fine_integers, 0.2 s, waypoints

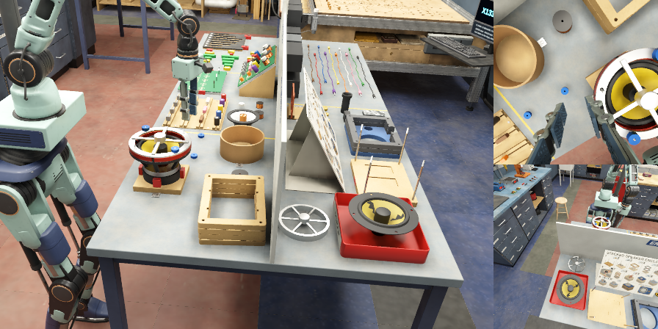R 467 120 199, 0 0 -100, -30 -95 0, 36. Base. Camera 757 -1196 831, -6 85 -53, 99 10 4
46714,11965,19915,31038,-4709,49,3624,0,0,0

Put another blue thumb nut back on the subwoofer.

46891,14666,17615,30833,-6345,46,3624,-2,-8,0
